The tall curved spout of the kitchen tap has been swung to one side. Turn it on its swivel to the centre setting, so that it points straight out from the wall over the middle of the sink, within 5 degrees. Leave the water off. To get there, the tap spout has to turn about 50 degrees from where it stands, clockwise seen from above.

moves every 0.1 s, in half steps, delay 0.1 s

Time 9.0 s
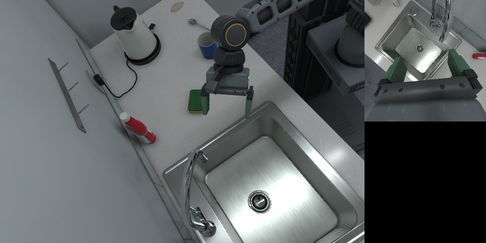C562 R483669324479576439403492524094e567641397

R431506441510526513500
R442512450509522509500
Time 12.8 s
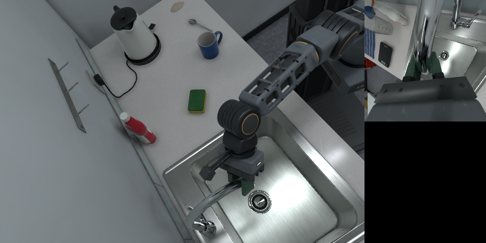C562 R492687283493579439418530549024e555663372

hold
hold
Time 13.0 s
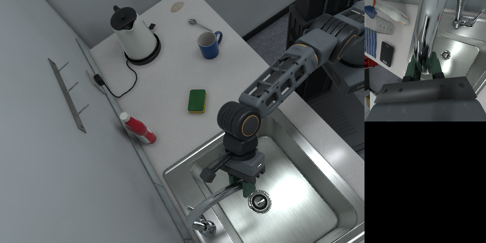C562 R492687283494579439418531549024e555665371

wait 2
R503498501497498499540
R503496501497498499540
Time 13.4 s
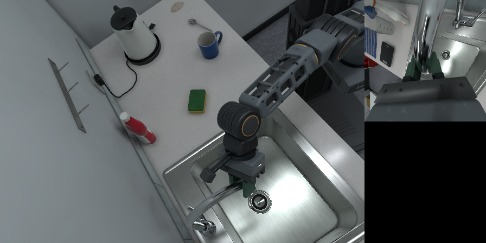C562 R492687283494579439418531549024e555665371

R503496501499498498540
R503494503499498498540
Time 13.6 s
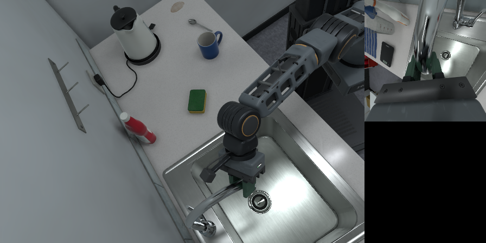C562 R492687283494579439418531549024e555665371

R502494504499498498540
R499496507500500500540
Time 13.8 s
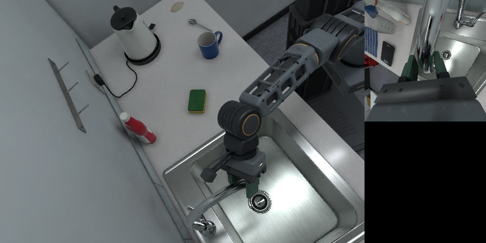C562 R493686283495579439418532548046e555665371

R500488513500500500540
R506474523500500500539
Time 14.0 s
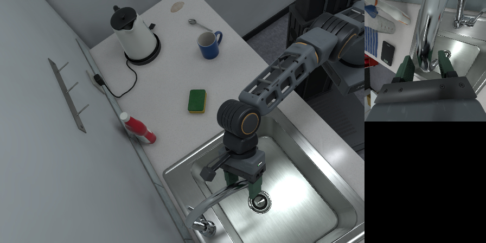C562 R493685284495579439418532548064e555664372

R518464540
R531460549
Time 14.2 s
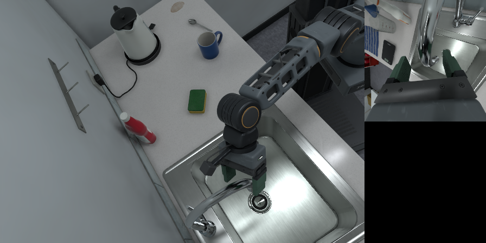C562 R495681288495579439418532548082e558658376

R547464553
R551476549
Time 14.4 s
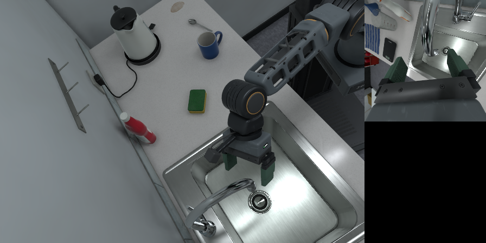C562 R500677294495579439418532548094e564650382

R546488538500500500500
R534494526
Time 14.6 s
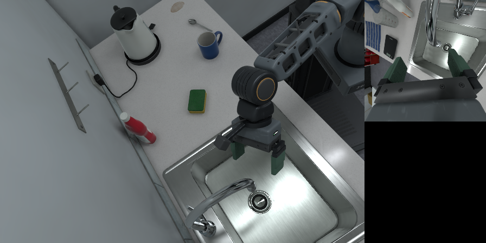C562 R505675299495579438418532548094e570644387

R517498514
hold
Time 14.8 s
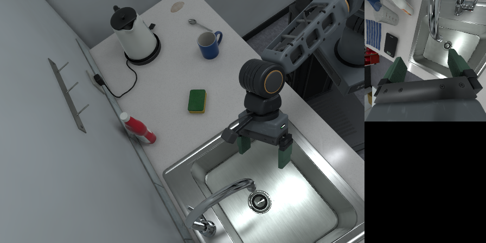C562 R507675300495579438418532548094e571642388

hold
R499502498
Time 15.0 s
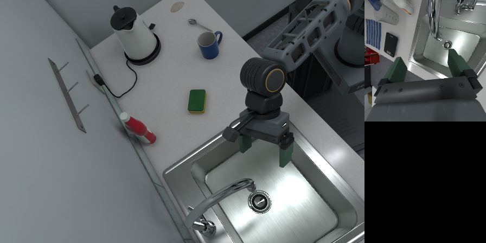C562 R507675300495579439418532548094e572642389

hold
hold
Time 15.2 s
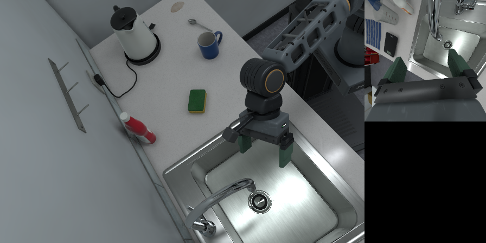C562 R507675300495579439418532548094e572642389

hold
hold
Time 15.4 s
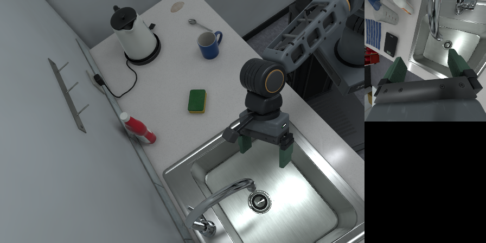C562 R507675300495579439418532548094e572642389

hold
hold
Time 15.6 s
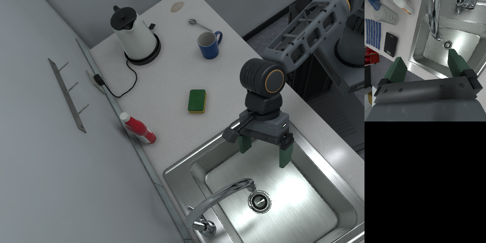C562 R507675300495579439418532548094e572642389

hold
hold
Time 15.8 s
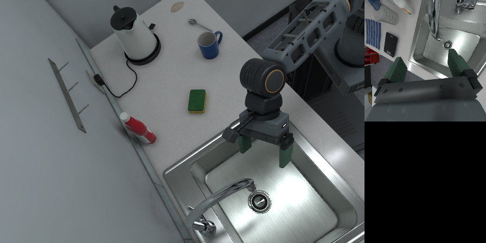C562 R507675300495579439418532548094e572642389

done
